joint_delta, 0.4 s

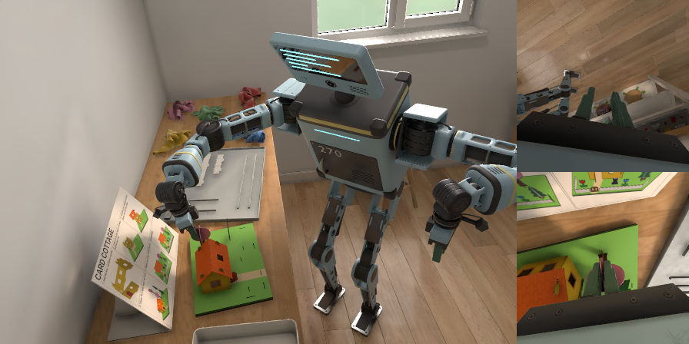R joints 111 36 -93 58 -79 89 -117, 606 -311 88, -16 14 -98, -67 -74 1, 7. L joints 125 93 -97 132 -89 92 -51, 331 418 152, 0 0 -100, 100 0 0, 30. Torso joints 417. Base. Camera 1228 553 1036, -62 -54 -57, -60 79 -10

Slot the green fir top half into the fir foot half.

R506502502506501506504507 B500500500
